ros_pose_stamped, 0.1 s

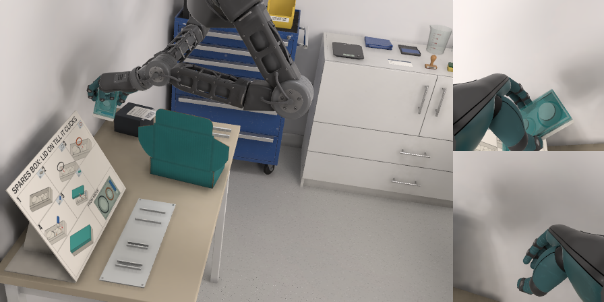R 332 -123 196, 50 22 -84, 83 -39 39, 26, tips 15 27 125, 21 67 125, 4 67 125, -13 68 121. L 328 112 327, 24 -44 -86, -96 4 -28, 54, tips 14 -12 124, 23 -81 125, 7 -81 125, -11 -43 56. Base. Camera 333 1517 1017, -22 -83 -52, -97 21 9
right_pose: {position: {x: 0.3324, y: -0.1227, z: 0.1957}, orientation: {x: 0.785, y: 0.550, z: 0.280, w: 0.054}}
right_gripper: {position: 0.0257}
right_thumb: {thumb_x: 0.0153, thumb_y: 0.0266, thumb_z: 0.1247}
right_index: {index_x: 0.0209, index_y: 0.0672, index_z: 0.1255}
right_middle: {middle_x: 0.0037, middle_y: 0.0675, middle_z: 0.1254}
right_ring: {ring_x: -0.0125, ring_y: 0.0677, ring_z: 0.1215}
left_pose: {position: {x: 0.3280, y: 0.1124, z: 0.3273}, orientation: {x: 0.646, y: -0.718, z: 0.253, w: 0.063}}
left_gripper: {position: 0.0536}
left_thumb: {thumb_x: 0.0144, thumb_y: -0.0121, thumb_z: 0.1243}
left_index: {index_x: 0.0233, index_y: -0.0806, index_z: 0.1252}
left_middle: {middle_x: 0.0067, middle_y: -0.0809, middle_z: 0.1250}
left_ring: {ring_x: -0.0107, ring_y: -0.0435, ring_z: 0.0562}
base: {forward: 0.0000, left: 0.0000, turn_left: 0.000}

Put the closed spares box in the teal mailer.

right_pose: {position: {x: 0.3325, y: -0.1226, z: 0.1957}, orientation: {x: 0.785, y: 0.550, z: 0.280, w: 0.053}}
right_gripper: {position: 0.0259}
right_thumb: {thumb_x: 0.0152, thumb_y: 0.0267, thumb_z: 0.1247}
right_index: {index_x: 0.0211, index_y: 0.0670, index_z: 0.1255}
right_middle: {middle_x: 0.0042, middle_y: 0.0674, middle_z: 0.1255}
right_ring: {ring_x: -0.0125, ring_y: 0.0673, ring_z: 0.1215}
left_pose: {position: {x: 0.3278, y: 0.1126, z: 0.3275}, orientation: {x: 0.644, y: -0.719, z: 0.254, w: 0.062}}
left_gripper: {position: 0.0390}
left_thumb: {thumb_x: 0.0161, thumb_y: -0.0411, thumb_z: 0.1183}
left_index: {index_x: 0.0224, index_y: -0.0673, index_z: 0.1235}
left_middle: {middle_x: 0.0056, middle_y: -0.0656, middle_z: 0.1217}
left_ring: {ring_x: -0.0103, ring_y: -0.0430, ring_z: 0.0566}
base: {forward: -0.0001, left: -0.0003, turn_left: 0.001}
